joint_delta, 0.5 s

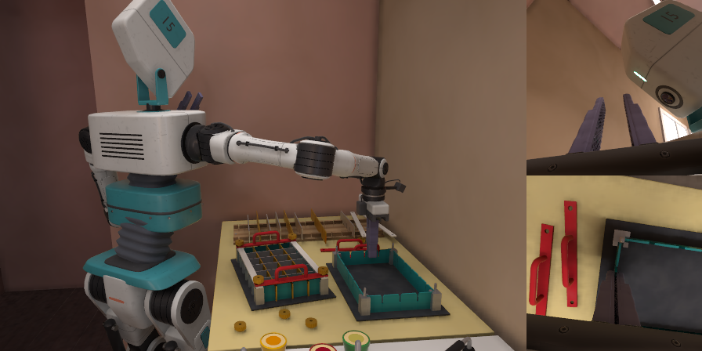R joints 100 103 -113 93 -93 77 48, 287 -613 864, 0 0 -100, -84 -55 0, 2. L joints 14 11 -31 139 -49 32 -52, 233 -26 1330, -14 -65 74, -92 36 14, 30. Torso joints 381. Base. Camera -838 -883 1347, 85 48 -21, 48 -87 -3

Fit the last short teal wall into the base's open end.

R497498496499501492500518 B500500500
